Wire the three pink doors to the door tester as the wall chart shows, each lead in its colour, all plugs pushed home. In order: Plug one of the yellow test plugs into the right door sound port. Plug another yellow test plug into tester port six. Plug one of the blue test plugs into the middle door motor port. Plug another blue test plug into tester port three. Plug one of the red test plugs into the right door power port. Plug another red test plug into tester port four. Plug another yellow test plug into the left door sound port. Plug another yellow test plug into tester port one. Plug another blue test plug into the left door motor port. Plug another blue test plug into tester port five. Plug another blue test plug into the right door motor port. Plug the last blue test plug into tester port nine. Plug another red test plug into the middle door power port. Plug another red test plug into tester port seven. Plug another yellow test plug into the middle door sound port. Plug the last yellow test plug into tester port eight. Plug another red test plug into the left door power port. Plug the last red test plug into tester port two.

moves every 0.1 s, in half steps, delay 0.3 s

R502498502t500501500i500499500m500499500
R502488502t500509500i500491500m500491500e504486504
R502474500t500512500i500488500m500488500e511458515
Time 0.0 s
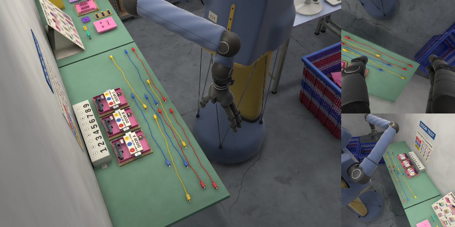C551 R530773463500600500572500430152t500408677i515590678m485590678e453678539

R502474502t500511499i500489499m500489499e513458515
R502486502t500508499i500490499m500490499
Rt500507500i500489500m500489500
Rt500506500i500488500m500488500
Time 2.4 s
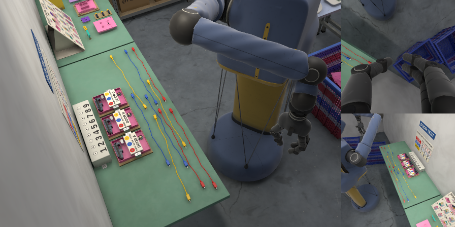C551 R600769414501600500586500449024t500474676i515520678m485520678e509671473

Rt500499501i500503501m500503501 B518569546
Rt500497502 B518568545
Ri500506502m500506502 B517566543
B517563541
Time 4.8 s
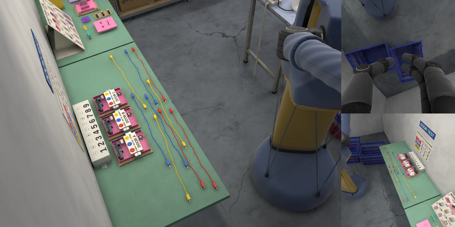C551 R731769374502600500599498485020t500478677i515520678m485520678e623669395

R413502517508500472500
R417504517508500472500
R423506519508500470500
R425510519508500470500e339578516
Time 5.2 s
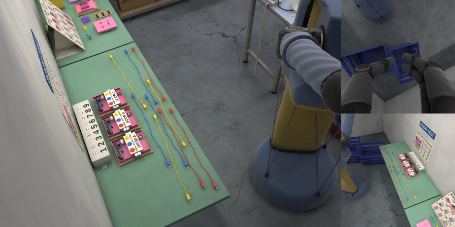C551 R714769377517598503597483484020t500478677i515520678m485520678e592671395

R425510519508500470500e342580529
R425512519506502470500e345586539
R425514519504502470500e347588551
R423514519504504470500
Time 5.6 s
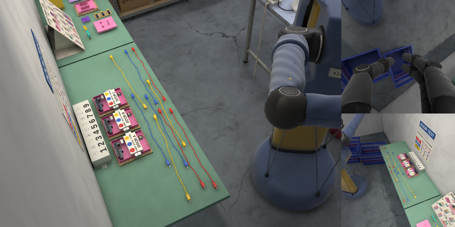C551 R699771380536593507592466483020t500478677i515520678m485520678e566682397

R419516519504506472500
R417518519502506472500
R415518521500506474500e368582600
R413520521499508476500e377572611
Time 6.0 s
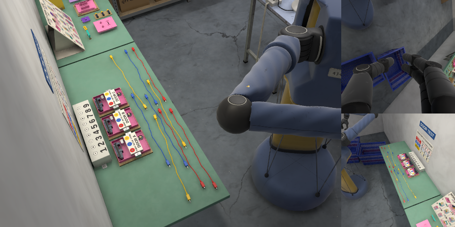C551 R680774384557582507581445479020t500478677i515520678m485520678e527704411

R412520523499508478500e387568617
R408520525497508480500e394564628
R406520526497510480500e403560638
R404522528497510482500e411550645
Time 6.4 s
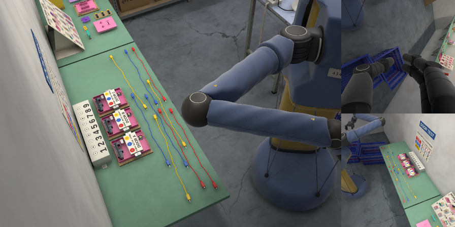C551 R663778387570571503570433476020t500478677i515520678m485520678e507716427

R402522530495510486500
R402522532495512488500
R400516534493512488500
R400518538493512490500e456514666
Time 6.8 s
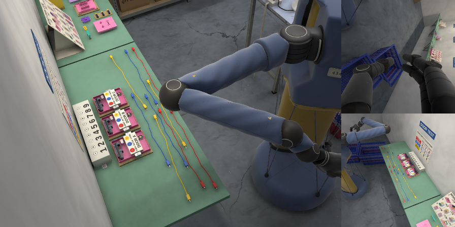C551 R642782393579561496558423473020t500478677i515520678m485520678e486728456

R398516538492514494500
R395514540492514496500
R393516542492512498500
R391512544492514500500
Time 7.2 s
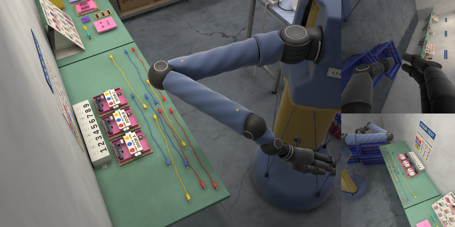C551 R617786401583553483548417472020t500478677i515520678m485520678e472733498

R391508548492514502500
R389506551490514501500e516488663
R386506555490514503500e526488662
R384504559492516508500e539488657
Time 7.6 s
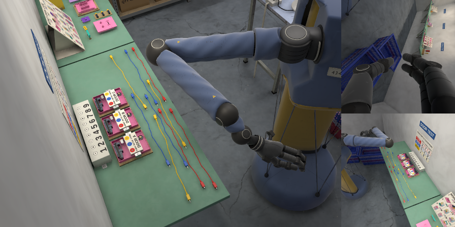C551 R593790410581551471544414473020t500478677i515520678m485520678e471732533

R384502561493516510500
R382502563493516512500
R382500567493516516500e558482634
R384498569495514518500e559482620
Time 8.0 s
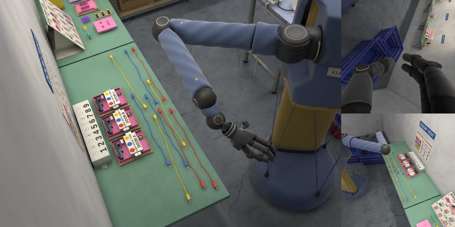C551 R567791422575551458544414474020t500478677i515520678m485520678e478729567

R383496573497514520500e561478612
R379494575501516522500e564472598
R383492573503516524500e559468586
R389490571504514526500e554462567
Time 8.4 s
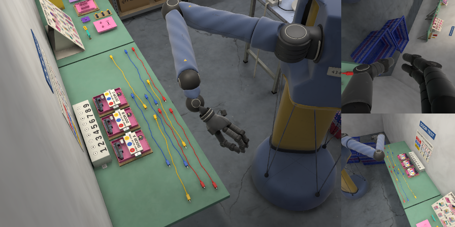C551 R541791437563557447551419473020t500478677i515520678m485520678e491725594

R387490571508512529500e547454555
R385488573512514533500e544454541
R384482571516514535500
R386478569518512537500
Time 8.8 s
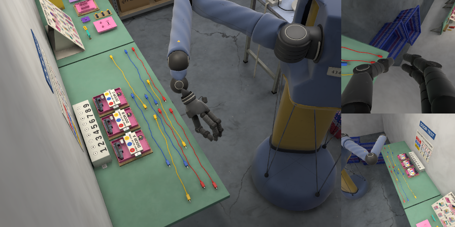C551 R515790453545569443562430465020t500478677i515520678m485520678e504717610

R392476564522510537500
R396474556524510539500e510438495
R399470550526508540500
R401468548526508540500
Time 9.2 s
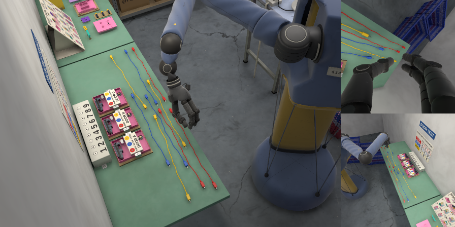C551 R490786469521583449573452452020t500478677i515520678m485520678e512704616

R403466546528508540500
R405462544530506542500e492436461
R413464541530506540500e488444459
R426470536526506534500
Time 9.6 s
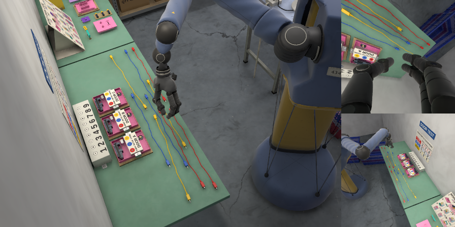C551 R467780481493593464579483441020t500478677i515520678m485520678e514690613

R444476527521504525500
R465482518513504519500
R483490509507502510500
hold
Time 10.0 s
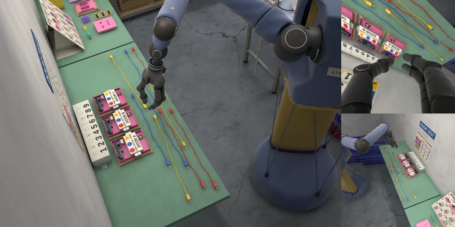C551 R450774490470594481578512439020t500478677i515520678m485520678e513679607

hold
hold
hold
R504498498
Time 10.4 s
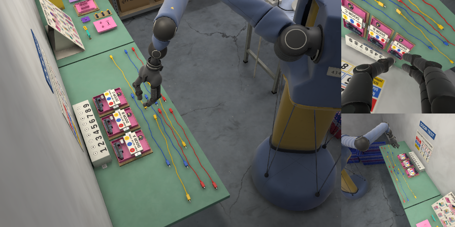C551 R447773491466593484577517438020t500478677i515520678m485520678e513677605

R506496496
hold
hold
hold
R502502498
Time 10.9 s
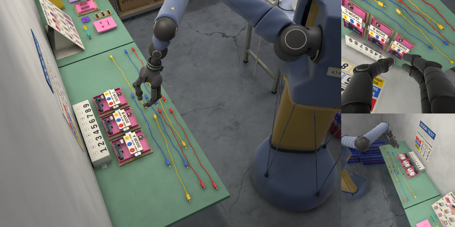C551 R448773491466593484577518438020t500478677i515520678m485520678e513677605

R502514498e494522498
R502530500e496538498
R502538500e496548498
R502534498e498544498
